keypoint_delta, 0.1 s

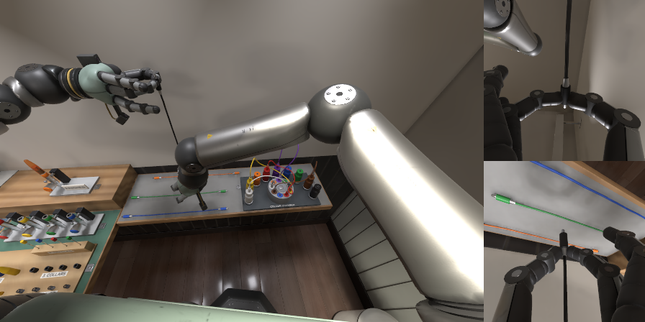R -186 524 362, -28 87 42, -82 1 -57, 4, tips 0 -12 146, 23 57 147, 0 10 147, -23 49 147. L -181 141 373, 100 0 7, -7 -1 100, 4, tips 0 12 128, 23 -78 145, 0 -9 130, -23 -85 143. Base. Camera 1513, 0 72 69, 100 0 0

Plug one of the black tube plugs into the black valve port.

R500500500496501497504501503t500508497i500500500m500486495r500500500 L500500500500499495500499504t500484490i500500500m500527476r500496497 B500500500
